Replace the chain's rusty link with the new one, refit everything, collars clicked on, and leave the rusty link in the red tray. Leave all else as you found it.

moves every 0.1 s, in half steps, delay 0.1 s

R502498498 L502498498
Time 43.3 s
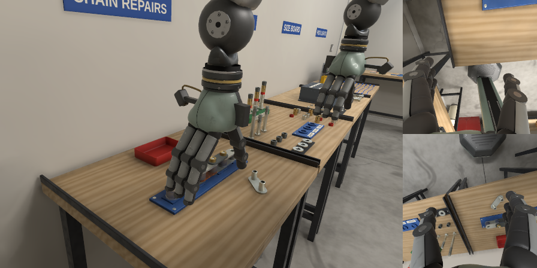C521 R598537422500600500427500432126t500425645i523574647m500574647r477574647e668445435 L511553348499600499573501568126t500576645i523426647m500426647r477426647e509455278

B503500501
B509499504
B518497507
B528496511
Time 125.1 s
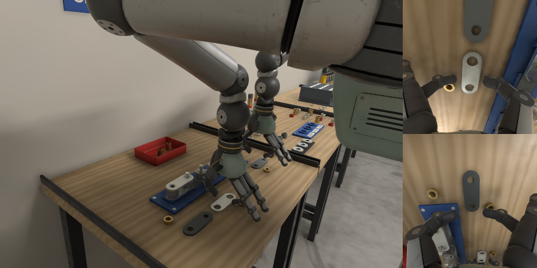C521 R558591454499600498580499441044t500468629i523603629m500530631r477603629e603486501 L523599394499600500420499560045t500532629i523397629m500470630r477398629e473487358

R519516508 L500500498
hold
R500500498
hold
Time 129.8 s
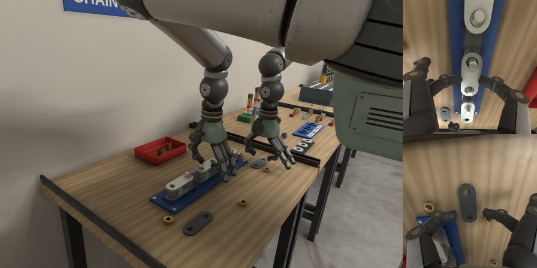C521 R560594455500600500580500439044t500468629i523603629m500530631r477603629e604487501 L511590424498600501420498560027t500524630i523422645m500479631r477422645e479481368

hold
hold
R500512498 L500500496t500494497m500509496
R500524498500498500500 Lt500500501m500501500
R500518498 Lt500501500m500499500
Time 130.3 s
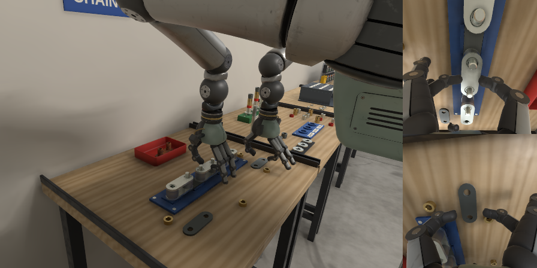C521 R560595455500600500580500440044t500468629i523603629m500530631r477603629e604489501 L511590424498600501420497560027t500524630i523422645m500480631r477422645e479481368

hold
Lt500502500m500498500
Lt500502500i500498499m500497500r500498499
Lt500506500i500497499m500494500r500497499
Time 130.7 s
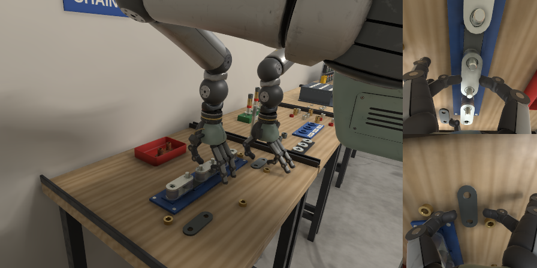C521 R560597455500600499580500440044t500468629i523603629m500530631r477603629e603489501 L511590424498600501420497560030t500526630i523422645m500478631r477422645e479481368

L500494496t500507500i500487493m500492500r500489494
L500482484t500505499i500486492r500486492
L497468468i500488492r500486492
L495472437i500491493r500490493
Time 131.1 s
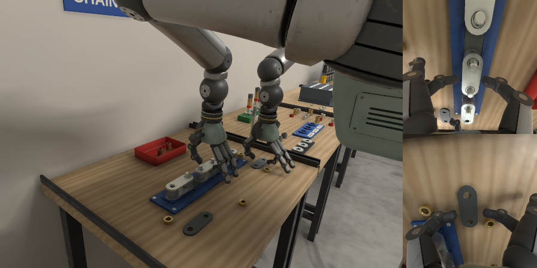C521 R560597455500600499580500440044t500468629i523603629m500530631r477603629e603489501 L511588422498600501420497560043t500531629i523409639m500471631r477411639e478479365

L492484409i500492493r500491494
R500498496 L489498396498500500500i500492493r500493494e469488428
L489510396r500495496
L493522401
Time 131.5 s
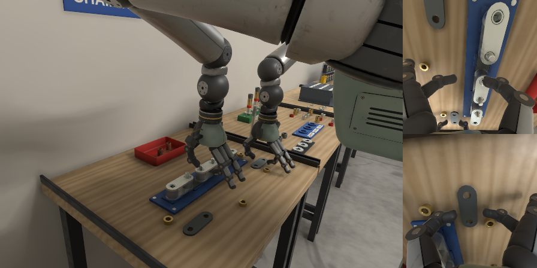C521 R560597455500600499580500440044t500468629i523603629m500530631r477603629e604489501 L509586403498600501420498560045t500532629i523400631m500470631r477400631e471476350

L492534403r500496496
L490540402r500496496
L492538407
L496536427i500499500
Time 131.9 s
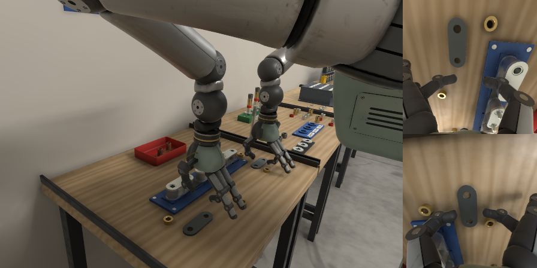C521 R560597455500600499580500440044t500468629i523603629m500530631r477603629e604489501 L507593382498600501420498560045t500532629i523398629m500470631r477400632e466483333

L497532453
L498518478498500500500
L501506494
hold
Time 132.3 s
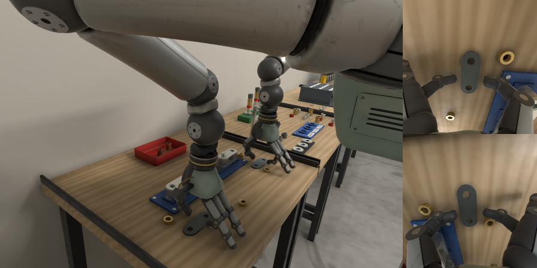C521 R560597455500600499580500440044t500468629i523603629m500530631r477603629e603489501 L506599373498600500420499560045t500532629i523397629m500470631r477400632e465486328

hold
R502510498t500503500m500498500 L504508498t500497500m500502500r500497497
R502518498502500498500t500506500m500495500 L504516496500500498500t500493500m500505500
R502514500t500506500m500495500 L504512496
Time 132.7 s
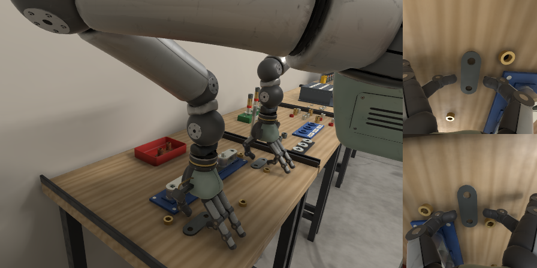C521 R560599455500600500580500440042t500469629i523603629m500529631r477603629e602491501 L507600373499600500420499560043t500531629i523397629m500471631r477400632e465488328

Rm500495500 Lm500505500r500497497
Rt500499500m500495500 Lt500502500m500505500
R502500498m500495500 Lm500505500
Rm500495500 Lm500505500
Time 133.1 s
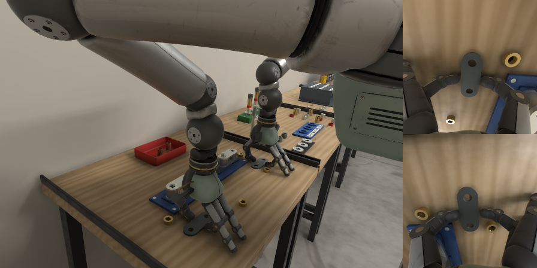C521 R560600455501600500580499440032t500473629i523603629m500523630r477603629e602491501 L507601373500600500420500560033t500527629i523397629m500477630r477400632e465488328

Rt500498500m500495500 Lm500505500
Rt500501500m500499500 Lt500497500m500502499
Rt500504499i500497502m500496498r500498502 Lt500495499i500502502m500504498r500499499
Ri500496504r500495504 Li500503503r500501500
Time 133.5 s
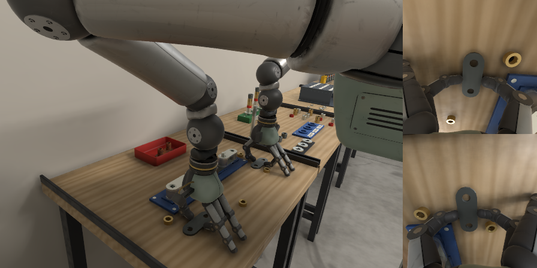C521 R560600455501600500580499440030t500472629i523603629m500520630r477603629e602491501 L507601373500600500420500560030t500528629i523397629m500480630r477400632e465488328

Rt500505499i500494505m500495498r500494505 L500498498t500495499i500504503m500505498r500501501
R502492498i500495504r500494505 L500492498i500503503m500505499
R500484498r500495504 L500486498i500502502
R500480498t500504499i500496503m500495498r500496503 L502480500t500496499i500504503m500506498r500501500
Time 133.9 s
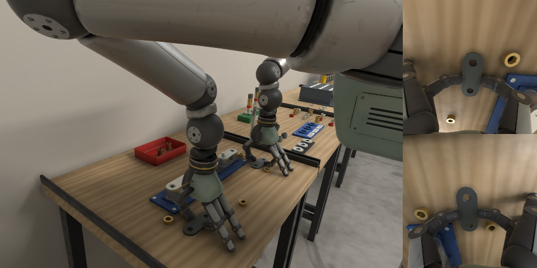C521 R560599455501600500580499440028t500474629i523597634m500519630r477597634e602490501 L507600373500600500420500560028t500526629i523401633m500481630r477402633e465487327

R498476498t500505499i500497502m500493498r500497502 L502476502t500495498i500503502m500507497r500501501
R483468490t500506498i500496503m500492497r500496502 L500468516t500494498m500508497r500502501
R464458480i500496503m500491497r500496503 L498460536t500493497m500509496r500505503
R439458469t500507497i500496503m500490496r500496503e440470481 L493460562i500497498m500510496r500504503
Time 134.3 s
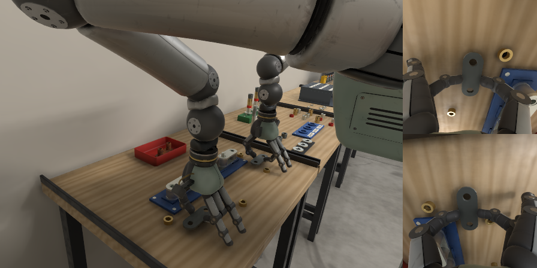C521 R557593454501600500580500440027t500474629i523593637m500519631r477592637e599486500 L507594375499600500420500560027t500526629i523408638m500481631r477404635e466483330

R420462461t500508497i500496503m500489495r500496503e419470469 L491464582t500492497i500497498m500511495r500506504
R412464456500500500500m500488494r500496502e415476463 L490466589i500498498m500512494r500507504
R412464454t500509496i500498501m500487494r500497502e418480457 L490466589t500491496i500500499m500513494
R413468452m500486493r500496502e422482454 L492466592502502500500i500501501m500514493r500506503
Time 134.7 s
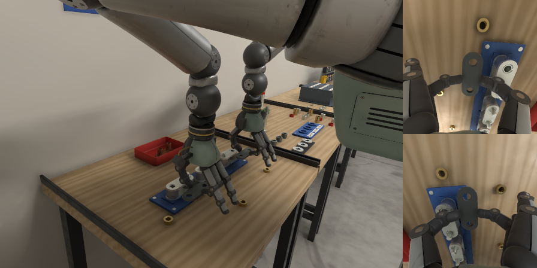C521 R540585446501600500580499440027t500475630i523589640m500519631r477587640e581481492 L504587393499600500420500560027t500526630i523407637m500481631r477412640e469477343

R416476455t500510495i500498501r500496502 L493470586t500490495i500506504r500504503
R433488465i500496502m500485492r500496502 L495484568t500489495m500515492r500504503
R452500477t500511495i500495503m500484492r500496502 L495498548i500502502m500516492r500504502
R477504488i500495503m500483491r500496502 L500504522
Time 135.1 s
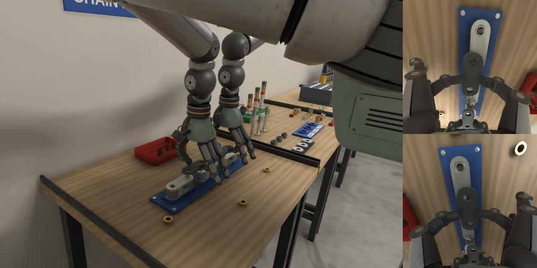C521 R523581438501600500580499440027t500475630i523586641m500519631r477584642e569480483 L502582410499600500421500561027t500525630i523415642m500481631r477417643e473476353

Rt500512494i500495502r500496502 Lt500488494i500495497m500517491r500503501
R504498498500500502500 Lr500503501
hold
Ri500498501r500498501
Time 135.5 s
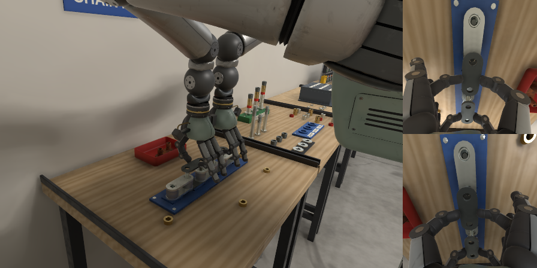C521 R521582437501600500580500440027t500475630i523580644m500519631r477580644e568480483 L502583412499600500421499561027t500525630i523411640m500481631r477421644e473476354

R504504500 L502504498500500502500
R506508501500502502500 L504510496
R506510501 L504512496
R504512500 L502514498
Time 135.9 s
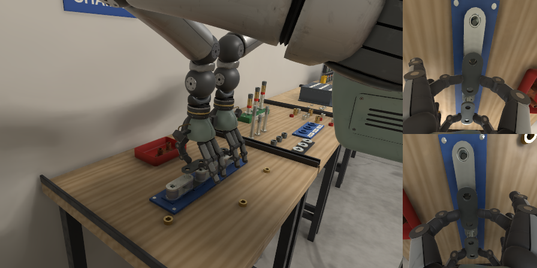C521 R522583437500600500579500439027t500475630i523578645m500519631r477578645e569481483 L502585412499600500421499561027t500525630i523411640m500481631r477422644e473477355

R502518498 L502518498
R502524498 L502522498
L502516498
R504504498
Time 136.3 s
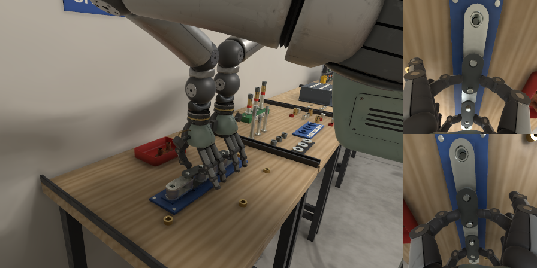C521 R522587437500600500579500439027t500475630i523578645m500519631r477578645e568484483 L502589412499600500421499561027t500525630i523411640m500481631r477422644e473480356

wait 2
Rt500506497m500491496 Lt500494497m500509496
Rt500499500m500499500 L502498498t500501500m500501500
R502498498m500501500 Lm500499500
Rt500499500 Lt500501500
Rt500499500m500502500 Lt500501500m500498500
Rt500498500m500502500 Lt500502500i500499499m500497500r500498499
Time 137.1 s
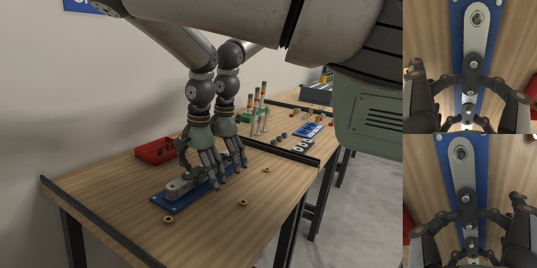C521 R522587437500600500579500439029t500474630i523578645m500520631r477578645e568484483 L502589411499600500421499561029t500526630i523411640m500480631r477422644e473480356

Rt500496500i500508496m500507500r500508496 Lt500505500i500495496m500493500r500491496
Rt500493500i500514492m500509500r500515491 Lt500507500m500491500r500487493
R502496500t500496500i500514492r500516490 L502496500t500504500i500488491r500486492
R506492501t500498499i500513491r500515490 L500492496i500488491r500487491
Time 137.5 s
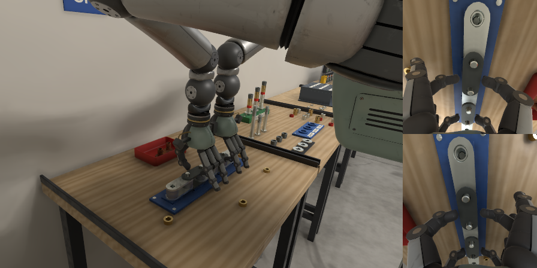C521 R522587437500600500579500439041t500469630i523590639m500528631r477590638e568484483 L502589412498600500421499561042t500531629i523409638m500472631r477410638e473480356

R522480502i500511492r500511492 L494484477498500500500r500489492
R544472503498500498500i500509493 L487478456i500496496r500492494
R572484506496500496500r500504497 L477484431498498498500i500496496r500495496
R593504510496500496500e554500536 L471498410496498496500t500499500e475492415
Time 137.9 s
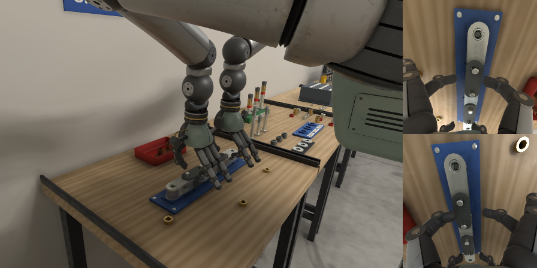C521 R531583438501600499579498439043t500468628i523601630m500529631r477601630e574482488 L499585403499600499420500560044t500532629i523402633m500470631r477398630e470478347

R599520511498500496500r500501499 L468508402496500496500i500496496e478498407
R597530510496500496500i500501499 L466512404496500496500e484504408
R597536510496500496500 L467528410e489516416
R593536510496500496500r500503497 L472542421496500498500e492528429
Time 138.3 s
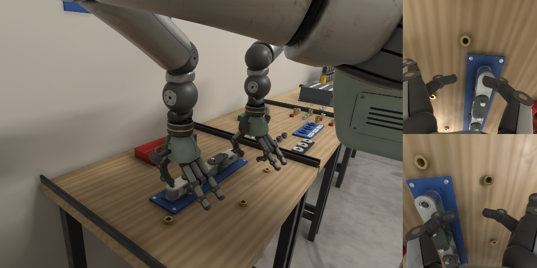C521 R552590440504600497579495439043t500468629i523602629m500529631r477600632e587485495 L492589382503600497420504560043t500531629i523402633m500470631r477397629e466479326

R574534508 L480546440496500498500e494542447
R548530505 L488538463i500494494e494544459
R524518503500500498500 L494522481
Li500496496
